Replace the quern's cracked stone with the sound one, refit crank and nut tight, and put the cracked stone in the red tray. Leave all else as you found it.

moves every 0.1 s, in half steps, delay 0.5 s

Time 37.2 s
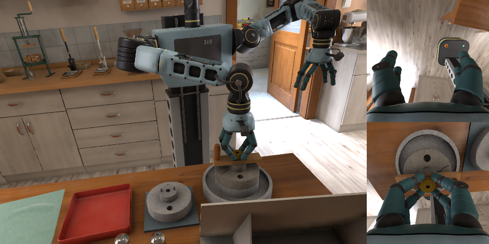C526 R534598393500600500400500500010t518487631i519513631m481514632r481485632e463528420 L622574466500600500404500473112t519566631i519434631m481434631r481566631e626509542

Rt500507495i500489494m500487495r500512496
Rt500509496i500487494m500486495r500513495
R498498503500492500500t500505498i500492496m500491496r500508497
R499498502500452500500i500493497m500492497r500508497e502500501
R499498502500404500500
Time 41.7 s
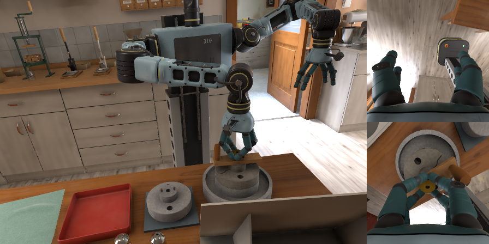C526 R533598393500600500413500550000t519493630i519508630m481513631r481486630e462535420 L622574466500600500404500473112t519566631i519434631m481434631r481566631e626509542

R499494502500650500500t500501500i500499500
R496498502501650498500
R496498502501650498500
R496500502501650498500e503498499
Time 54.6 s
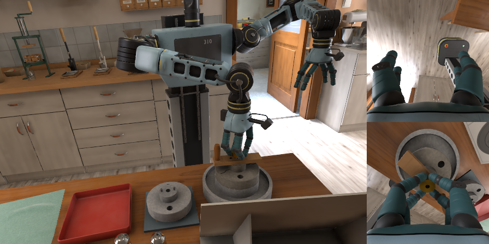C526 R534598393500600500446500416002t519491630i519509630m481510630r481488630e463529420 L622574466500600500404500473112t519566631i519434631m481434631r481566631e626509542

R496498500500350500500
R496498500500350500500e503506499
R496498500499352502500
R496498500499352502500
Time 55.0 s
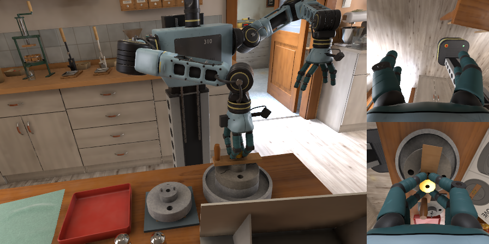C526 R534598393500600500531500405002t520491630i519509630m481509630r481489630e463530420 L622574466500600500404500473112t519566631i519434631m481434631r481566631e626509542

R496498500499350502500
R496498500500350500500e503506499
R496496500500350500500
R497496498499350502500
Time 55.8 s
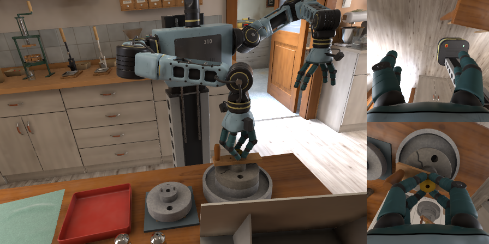C526 R534598394500600500587500549002t520491630i519509630m481509631r481489630e462533420 L622574466500600500404500473112t519566631i519434631m481434631r481566631e626509542

R498498499498350499500
R497498501498350499500
R497498501498378499500
R497498501500424500500
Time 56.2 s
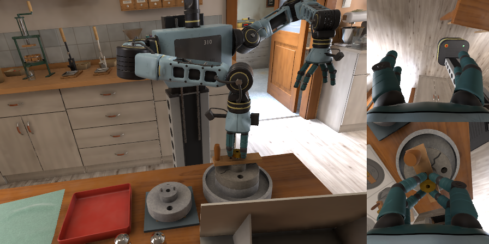C526 R534598394500600500517500599002t520491630i519510630m481510631r481489630e462533420 L622574466500600500404500473112t519566631i519434631m481434631r481566631e626510542

hold
hold
hold
hold
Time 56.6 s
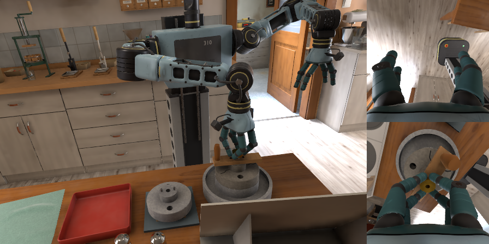C526 R534598394500600500434500576002t520491630i519510630m481510631r481489630e462534420 L622574466500600500404500473112t519566631i519434631m481434631r481566631e626510542

R498496499
R498494499t499502499i500495498m500494497r500506498
R498490499t499495500i500503500m500503499r500498500
R498486499498508499500t499490501i500509501m500509500r500493501
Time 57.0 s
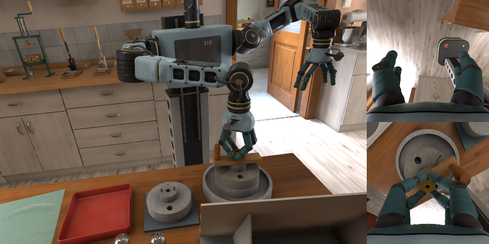C526 R534598394500600500413500550002t520491630i519509630m481510631r481489630e462535420 L622574466500600500404500473112t519566631i519434631m481434631r481566631e626510542

R497486501498546499500t499490501i500509501m500509500r500492501
R497488501498588499500i500508501m500507501r500493501
R496492502500622500500t500498500i500504500m500504500r500497500e502496501
R497494501501634498500i500501500m500501500e504490500
R499496502501638498500
R499498502501638498500i500499500m500499500
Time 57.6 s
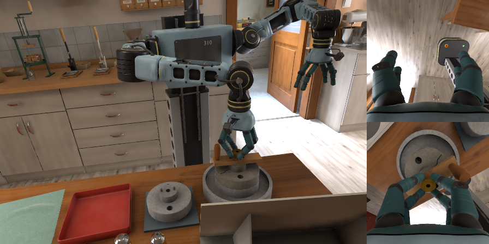C526 R534596393500600500417500556017t519483631i519516631m481517631r481484631e462534420 L622574466500600500404500473112t519566631i519434631m481434631r481566631e626510542

R498498503500638500500
R496498502500638500500e504496500
R496498502500638500500
R497498501501638498500e504492500
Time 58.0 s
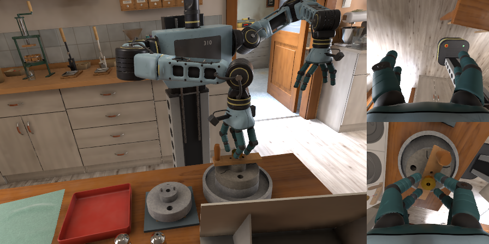C526 R534595393500600500467500595023t519481631i519520631m481520631r481481631e462534420 L622574466500600500404500473112t519566631i519434631m481434631r481566631e626510542

R497498501501638498500
R497498501500638500500
R498500503500638500500e503490502
R499500502500638500500
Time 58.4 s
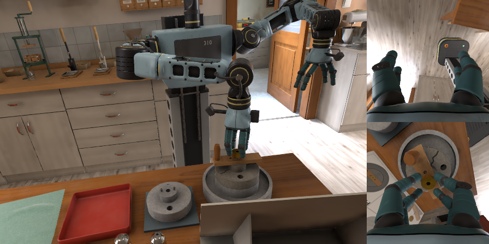C526 R534595393500600499555501583022t519481631i519519631m481519631r481481631e462533420 L622574466500600500404500473112t519566631i519434631m481434631r481566631e626510542

R499502502501638498500
R497504501499638497500
R496510502498638499500e502496501
R496514502500630500500e506494501
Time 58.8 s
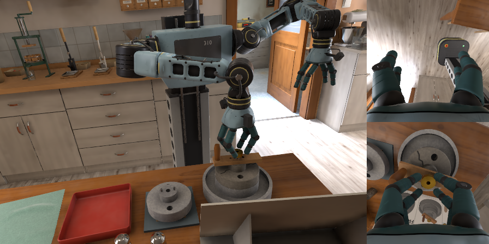C526 R534595393500600500599500516022t519481631i519519631m481519631r481481631e462532420 L622574466500600500404500473112t519566631i519434631m481434631r481566631e626510542

R497512501500594500500e506498501
R497506501
hold
hold
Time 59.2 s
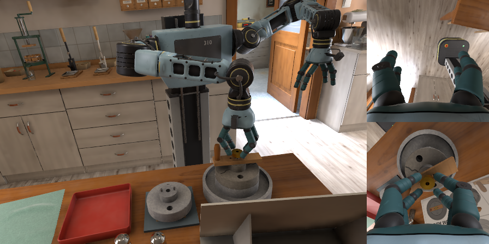C526 R534596393500600500585500448022t519481631i519519631m481519631r481481631e462531420 L622574466500600500404500473112t519566631i519434631m481434631r481566631e626510542

hold
Rt500504500i500495500m500495500r500505500
hold
Rt500504500i500494500m500495500r500505500
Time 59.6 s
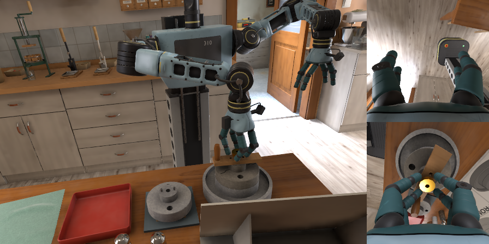C526 R534598393500600500549500413022t519481631i519519631m481519631r481481631e463531420 L622574466500600500404500473112t519566631i519434631m481434631r481566631e626510542

Rt500504500i500494500m500495500r500505500
Rt500504500i500494500m500495500r500505500
Rt500499500i500500499m500495500r500505500
Ri500500499m500495500r500505500
Rm500501500r500506500
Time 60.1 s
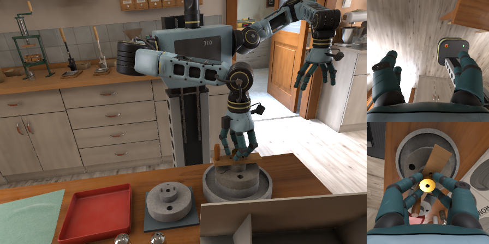C526 R534598393500600500549500413016t519484631i519516631m481516631r481484631e463531420 L622574466500600500404500473112t519566631i519434631m481434631r481566631e626510542

Rm500501499r500507499
Ri500498499m500498499r500503499
Rt500504499i500493498m500492498r500507497
Rt500507497i500488495m500487495r500512494
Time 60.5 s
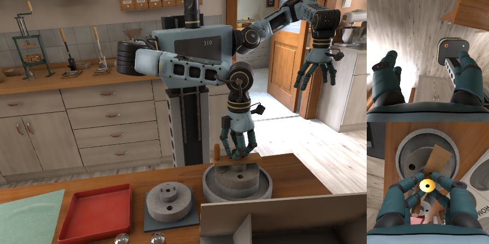C526 R534597393500600500549500413013t519485631i519514632m481511631r481488632e463531420 L622574466500600500404500473112t519566631i519434631m481434631r481566631e626510542

R499498502500494500500t500508497i500486494m500486494r500515493
R499498502500456500500t500506498i500489495m500489495r500512494
R498498503500410500500t500504499i500492497m500492497r500509496
R498498503500378500500m500493497e500504500
R498498503500364500500i500490497m500492497r500511495
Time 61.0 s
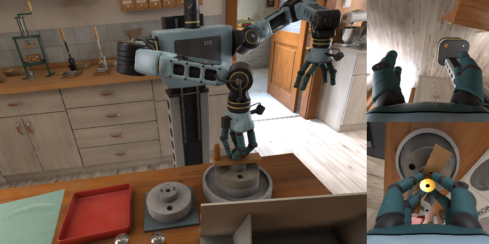C526 R534598393500600500549500413013t519485631i519514631m481510631r481490632e463531420 L622574466500600500404500473112t519566631i519434631m481434631r481566631e626510542

R498498503500362500500t499505498i500488495m500490495r500512494
R496498502500362500500i500487495m500489495r500513494
R496498502500362500500e503504499
R496498502500362500500
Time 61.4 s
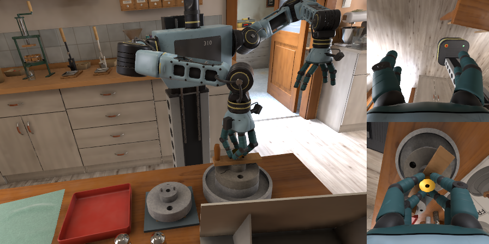C526 R534598393500600500573500432009t519487630i519512631m481508630r481491631e462532420 L622574466500600500404500473112t519566631i519434631m481434631r481566631e626510542

R496498502500360500500
R496498502500360500500
R494498501499362502500e506506499
R494498501499362502500
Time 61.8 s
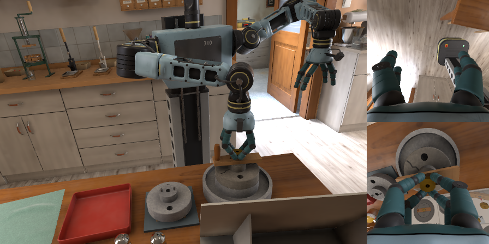C526 R534598393500600500600500496009t519487630i519512631m481508630r481492631e462533420 L622574466500600500404500473112t519566631i519434631m481434631r481566631e626510542

R496498500499362502500
R496498500500362500500e502502501
R496498500500362500500
R496498500498362499500
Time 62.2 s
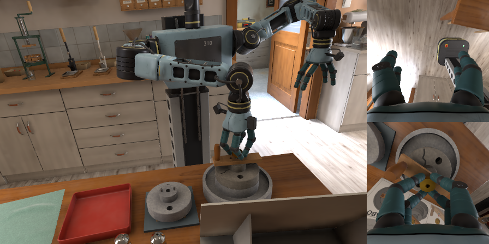C526 R534598393501600500571500570008t519488630i519512631m481508630r481492631e462534420 L622574466500600500404500473112t519566631i519434631m481434631r481566631e626511542

R496498500498360499500e500498500
R496496500498368499500
R497494498499406502500
R497492498
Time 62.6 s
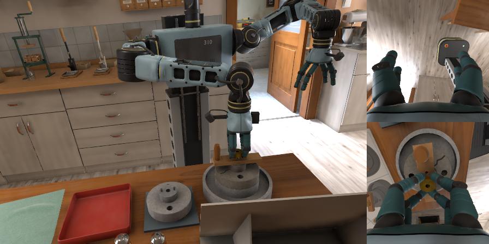C526 R534598394500600500497500600008t519488630i519512631m481508630r481492631e462535420 L622574466500600500404500473112t519566631i519434631m481434631r481566631e626510542

R497492498
R497490498
R497492498498500499500
Ri500488494m500488494r500512494
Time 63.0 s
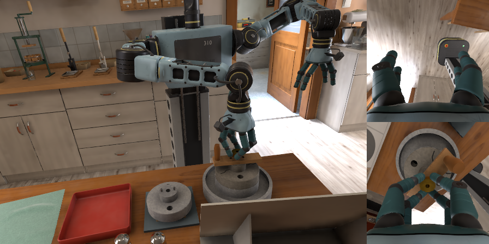C526 R534597394500600500420500560008t519487630i519511631m481508630r481492631e462535420 L622574466500600500404500473112t519566631i519434631m481434631r481566631e626510542

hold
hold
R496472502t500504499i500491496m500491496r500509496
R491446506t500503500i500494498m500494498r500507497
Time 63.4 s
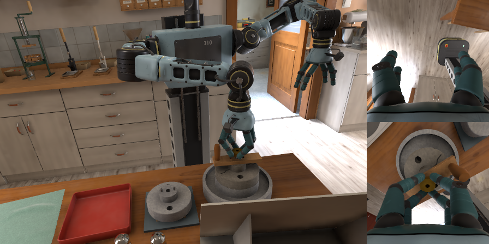C526 R534597394500600500413499549008t519487630i519511631m481508630r481492631e462535420 L622574466500600500404500473112t519566631i519434631m481434631r481566631e626510542

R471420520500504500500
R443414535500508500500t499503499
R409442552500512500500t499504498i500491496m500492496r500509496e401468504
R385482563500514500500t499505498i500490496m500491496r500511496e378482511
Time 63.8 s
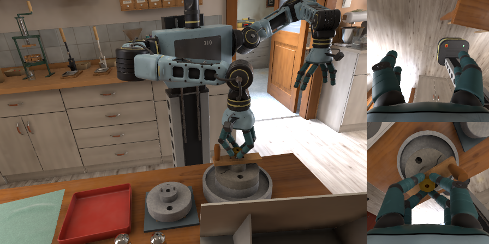C526 R533596393500600500413500549007t519487630i519510630m481506630r481492631e462534420 L621574466500600500404500473112t519566631i519434631m481434631r481566631e626510542

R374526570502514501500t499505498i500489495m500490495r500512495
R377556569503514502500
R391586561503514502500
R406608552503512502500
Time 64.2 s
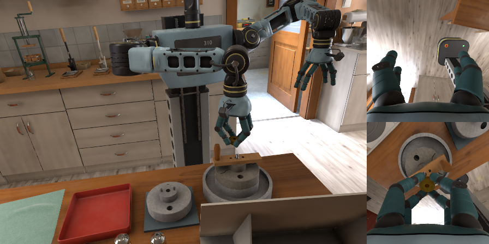C526 R530585396500600499414500551008t519487631i519511630m481506630r481491631e456530420 L622574466500600500404500473112t519566631i519434631m481434631r481566631e626510542

R427628542
R447636533502506501500e462552516
R465638523e486552508
R477628514e502544501
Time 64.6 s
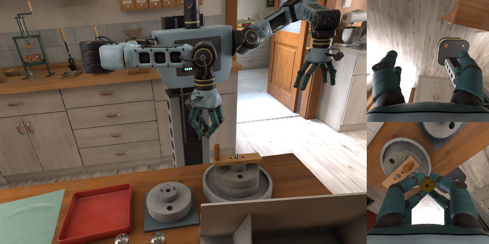C526 R510586406501600498418502557007t519487630i519510630m481506630r481492631e435529422 L621574466500600500404500473112t519566631i519434631m481434631r481566631e626510542

R487602509e507542500
R495574504e508530498
R498548503
R499532502
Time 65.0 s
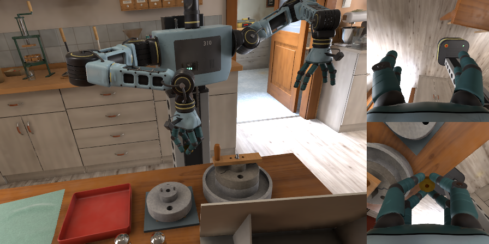C526 R496610414500600499422500562007t519487630i519510630m481506630r481492631e422539427 L621574466500600500404500473112t519566631i519434631m481434631r481566631e626510542

R499518502
hold
hold
hold
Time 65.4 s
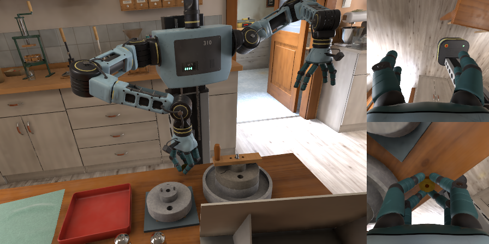C526 R494627415500600500422500563007t519487630i519510630m481506630r481492631e424545426 L621574466500600500404500473112t519566631i519434631m481434631r481566631e626510542

R497498501t499504498i501492497m501493497r501509496
R497496501t500501499i500497499m500498499r500503499
Rt500499500i500501500m500501500r500499500
R499490502t500497500i500503500m500503500r500497500
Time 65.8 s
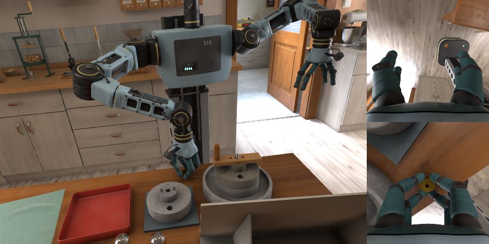C526 R494630415500600500422500563007t519488630i519510630m481506630r481492631e424546426 L621574466500600500404500473112t519566631i519434631m481434631r481566631e626510542

R499472502t500495501i500505500m500505500r500495500
R499448502t499481500i500518500m500523500r500478499
R503416499501502498500t499480501i500521500m500526500r500476499
R506390499501504498500t499490500i500514500m500519500r500485499
R514368492500510500500t500499500i500505500m500506500r500495500
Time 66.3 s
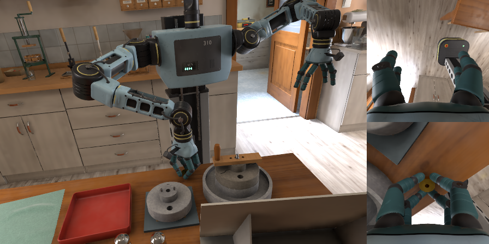C526 R494630415500600500422500562009t519486630i519512630m481507630r481490632e424546426 L621574466500600500404500473112t519566631i519434631m481434631r481566631e626510542

R526360485502518501500t500503500i500499500r500501500e514444492
R544360475502530501500e538438484
R563368467502540501500
R584388456500554500500
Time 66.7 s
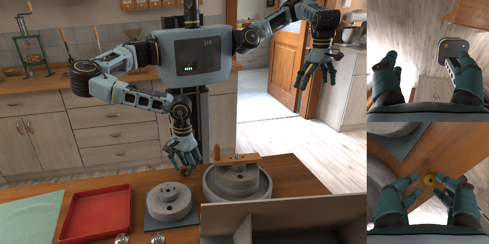C526 R494622415500600499422500563039t519471631i519525631m481524631r481474631e422543427 L621574466500600500404500473112t519566631i519434631m481434631r481566631e626510542

R602406446500564500500
R616430438500574500500
R621454434500578500500
R615492437498576499500
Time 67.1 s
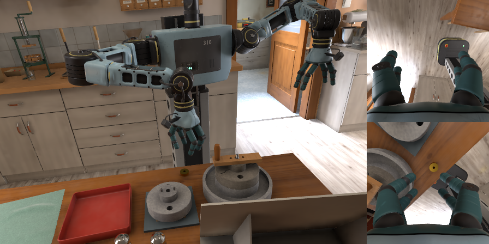C526 R498600413500600500428501570044t518470631i519530631m481530631r481470631e423534426 L621574466500600500404500473112t519566631i519434631m481434631r481566631e626510542

R600528445497566498500e617512498
R566550463497544498500e577520501
R532554482e539518501
R508540495497508498500e512514500
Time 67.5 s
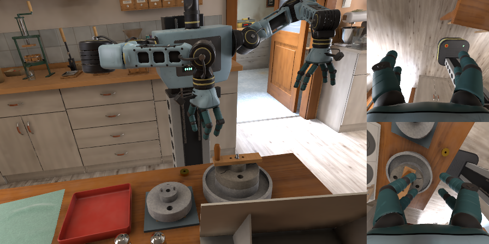C526 R514583404499600500457500590043t518470631i519530631m481530631r481470631e440527421 L621574466500600500404500473112t519566631i519434631m481434631r481566631e626511542

Re503508499
hold
hold
hold
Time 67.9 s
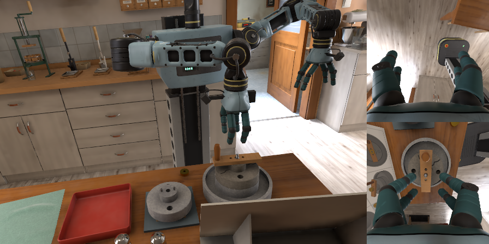C526 R532584394499600501495499600043t518470631i519530631m481530631r481470631e460528420 L622574466500600500404500473112t519566631i519434631m481434631r481566631e626510542

hold
R496520502500496500500
R496542502500494500500
R498556503
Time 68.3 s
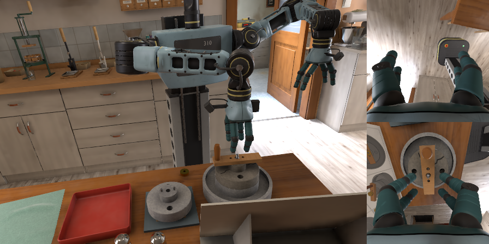C526 R534589393500600500498500600043t518470631i519530631m481530631r481470631e462530420 L621574466500600500404500473112t519566631i519434631m481434631r481566631e626510542

R498554503501496498500
R498546503
R496536502
R497522501
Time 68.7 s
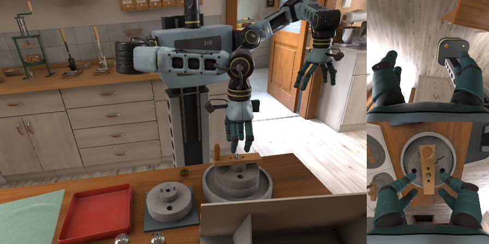C526 R534591393500600500497500600043t518470631i519530631m481530631r481470631e462531420 L622574466500600500404500473112t519566631i519434631m481434631r481566631e626510542

R497510501
hold
hold
hold
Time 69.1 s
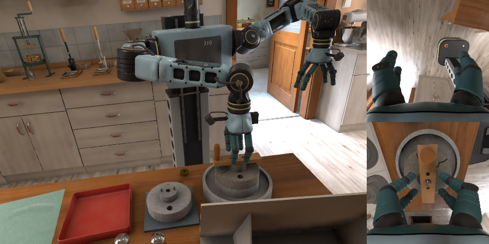C526 R534600394500600500495500600043t518470631i519530631m481530631r481470631e462536420 L622574466500600500404500473112t519566631i519434631m481434631r481566631e626510542

Rt500505500i500495500m500495500r500505500
hold
Rt500505500r500505500
Rt500505500i500495500m500496500r500505500
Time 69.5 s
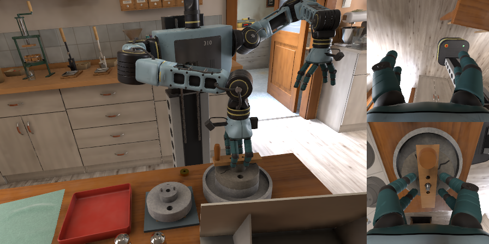C526 R534602394500600500495500600043t518470631i519530631m481530631r481470631e462536420 L622574466500600500404500473112t519566631i519434631m481434631r481566631e626510542

Rt500505500i500495500m500496500r500505500
Rt500499500i500499500m500496500r500505500
Rt500503499i500496499r500504499
Rt500509497i500487496m500488496r500512496
Rt500515495i500479493m500480493r500521492
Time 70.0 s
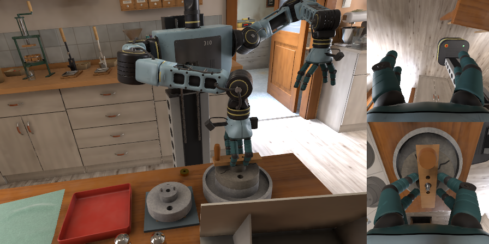C526 R534602394500600500495500600034t518476631i519525631m481526631r481475631e462536420 L622574466500600500404500473112t519566631i519434631m481434631r481566631e626510542

Rt500515494i500477491m500477491r500523491
R498488503t500515495m500478492
R498470503
R496450502t500514496
R496438502
R480428506e480460502
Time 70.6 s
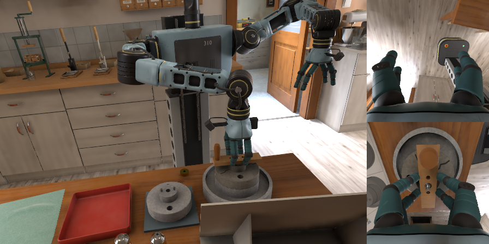C526 R534602393500600500495500600028t519479630i519523631m481523631r481478631e462536420 L622574466500600500404500473112t519566631i519434631m481434631r481566631e626510542

R449422513e448458500
R411440522500498500500e409462502
R378476530e378486506
R360516535e366506515
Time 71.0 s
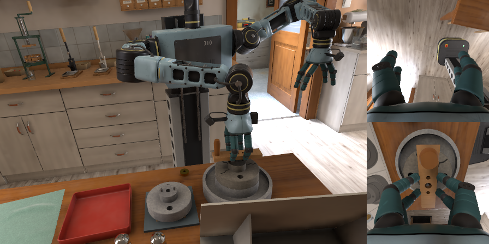C526 R534596394500600500495500600028t519479630i519523631m481523631r481478631e461534420 L622574466500600500404500473112t519566631i519434631m481434631r481566631e626510542

R355546536502498501500e364520526
R356562538
R359570537
R359572537501498503500
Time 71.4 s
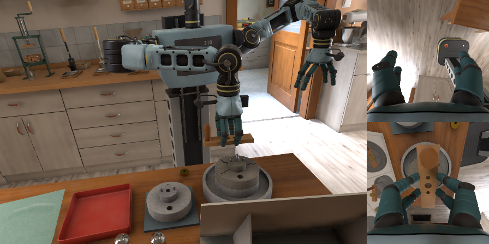C526 R522586397501600499494501600028t519479630i519523631m481523631r481478631e448528420 L622574466500600500404500473112t519566631i519434631m481434631r481566631e626510542

R359574537502496501500
R361580538
R369586536
R381594532501498503500
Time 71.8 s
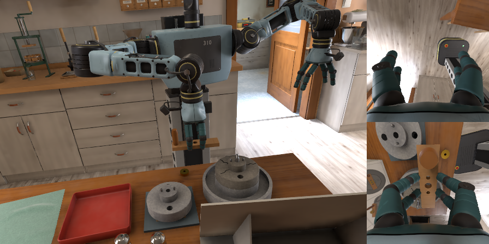C526 R501593402501600499493501600028t519479630i519523631m481523631r481478631e430530424 L621574466500600500404500473112t519566631i519434631m481434631r481566631e626510542

R398600528
R425596522
R454578514
R479558508e501504498
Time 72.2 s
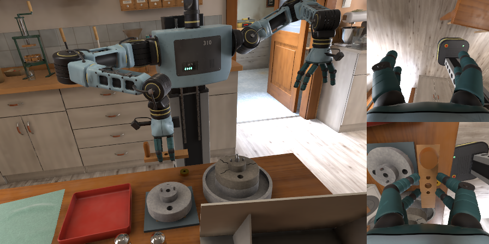C526 R477606408501600499491501600028t519479630i519523631m481523631r481478631e409536435 L621574466500600500404500473112t519566631i519434631m481434631r481566631e626510542

R492540505e508504491
R499526502
hold
hold
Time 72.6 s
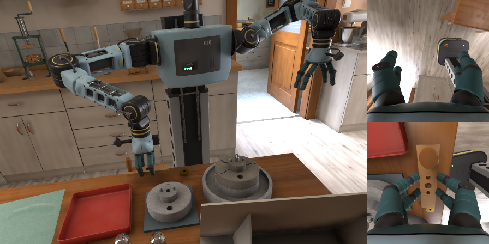C526 R460625412500600500491500600028t519479630i519523631m481523631r481478631e398542447 L621574466500600500404500473112t519566631i519434631m481434631r481566631e626510542

hold
hold
hold
hold
